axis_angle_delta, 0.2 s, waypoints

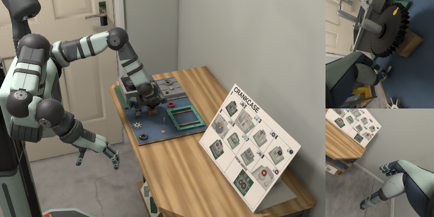R 315 -466 405, 0 0 -100, 100 0 0, 81, tips 13 -10 103, 18 89 104, 3 90 105, -11 90 102. L 410 251 28, -23 -9 -97, 39 -92 -1, 0, tips 14 -36 103, 14 -44 106, 6 -36 58, -9 -35 52. Base. Camera 442 -1319 1190, 5 81 -58, 100 -6 0

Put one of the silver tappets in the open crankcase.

right position: 0.1 0.0 0.0; rotation: -0.69 0.73 0.04 0.1
left position: 0.0 -0.2 -0.4; rotation: -0.66 0.34 -0.67 0.7; thumb: -0.1 0.0 0.0; index: 0.1 0.5 -0.2; middle: 0.0 0.0 0.0; ring: 0.0 0.0 0.0
base: 0.0 0.0 0.0
